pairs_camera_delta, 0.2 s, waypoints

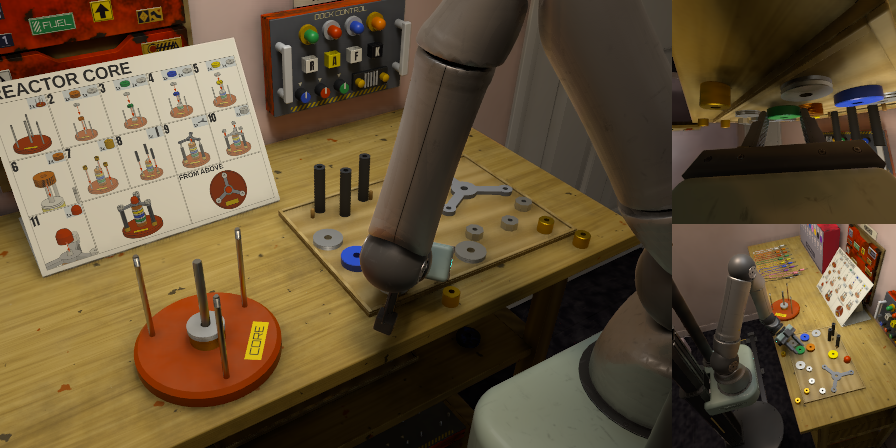R 122 44 956, 25 2 97, -95 -19 25, 45. Base. Camera 1479, 1 -82 -58

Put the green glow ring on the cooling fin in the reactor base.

position x=-12 y=-20 z=-23 rotation rx=+0.0 ry=+0.2 rz=+0.2 grip=-10 | base forward=+0 left=+0 turn_left=+0.0
